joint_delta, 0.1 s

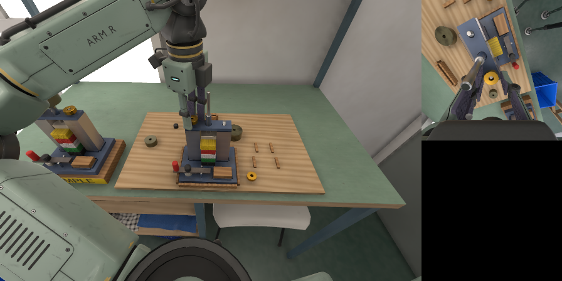R joints -52 112 56 115 -125 -108 58, 566 -81 180, 1 0 -100, -73 68 -1, 33. Torso joints 605. Base. Head -17 47. Camera 233 -24 454, 65 -20 -73, -30 -95 0

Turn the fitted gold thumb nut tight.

R466550524498472547266508 B500500500
